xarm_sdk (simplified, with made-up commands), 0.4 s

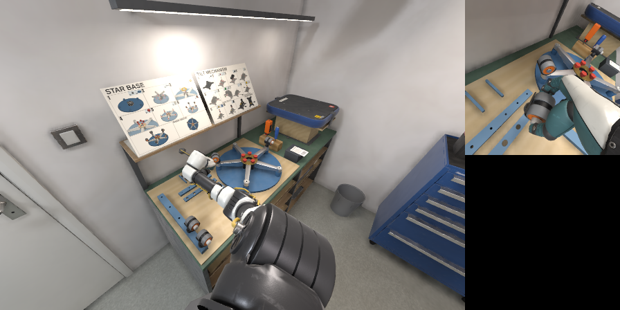R 466 -640 164, 27 -1 -96, -4 -100 0, 58, tips 15 10 125, 24 81 125, 6 84 125, -10 43 56, -22 42 51. Base. Head -65 38. Camera 28 -85 813, 33 -72 -61, -91 -42 0
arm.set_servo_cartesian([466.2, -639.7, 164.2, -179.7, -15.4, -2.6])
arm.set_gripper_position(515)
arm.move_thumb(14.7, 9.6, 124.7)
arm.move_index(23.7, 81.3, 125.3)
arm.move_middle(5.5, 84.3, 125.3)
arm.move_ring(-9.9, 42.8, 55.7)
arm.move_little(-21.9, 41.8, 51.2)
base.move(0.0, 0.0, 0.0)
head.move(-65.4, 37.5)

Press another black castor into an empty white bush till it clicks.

arm.set_servo_cartesian([425.9, -652.2, 167.0, -179.9, -15.4, -14.9])
arm.set_gripper_position(387)
arm.move_thumb(20.8, 70.6, 97.8)
arm.move_index(20.1, 48.3, 116.3)
arm.move_middle(5.8, 51.0, 114.2)
arm.move_ring(-10.0, 43.0, 55.5)
arm.move_little(-21.3, 41.4, 51.2)
base.move(0.0, -0.2, 0.0)
